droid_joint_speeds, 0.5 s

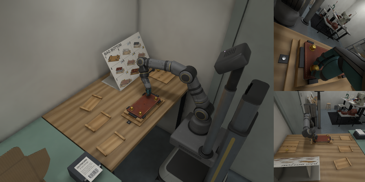R joints -1 27 6 73 24 107 -133, 427 100 56, 0 0 -100, -79 62 0, 12, tips 12 25 105, 21 50 106, 5 50 105. Torso joints 343. Base. Camera -179 1008 1006, 46 -60 -65, -79 -62 1

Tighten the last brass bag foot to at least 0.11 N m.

[0.08, -0.51, -0.16, 0.70, 0.42, -0.79, 0.89, 1.00, 0.003, 0.034, -0.009, -0.004, -0.011, -0.006, 0.000, -0.009, -0.007, 0.000, 0.000, 0.000, 0.000]
